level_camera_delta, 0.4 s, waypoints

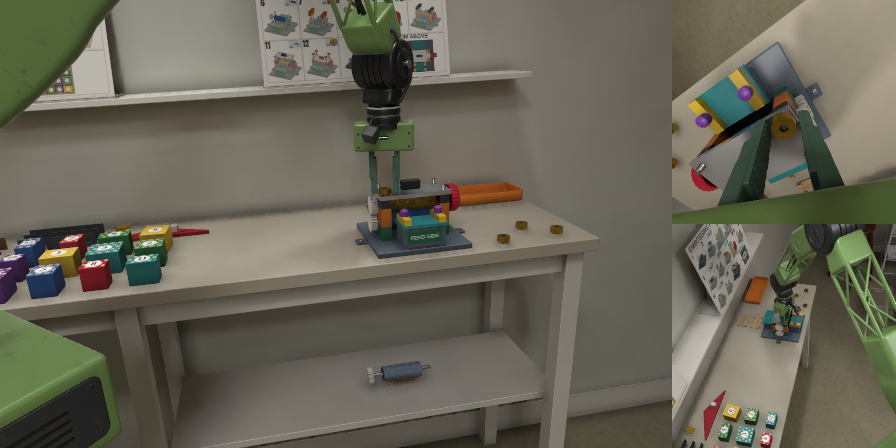R 83 272 995, 0 100 0, -99 0 13, 31. Base. Camera 382, -2 32 95, 100 5 0

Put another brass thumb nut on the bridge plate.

R516477499500483500509 B500500500
